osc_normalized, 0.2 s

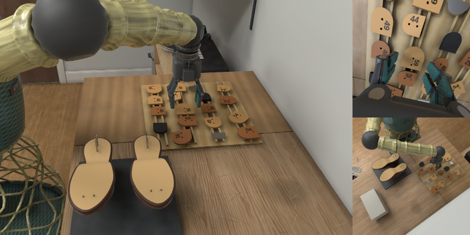R 713 48 62, 0 0 -100, 99 14 0, 71. Base. Camera 694 -889 655, -1 82 -58, 100 3 3

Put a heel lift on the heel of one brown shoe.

[0.005, -0.011, -0.077, 0.000, 0.000, 0.016, -0.26, 0.000, 0.000, 0.000]
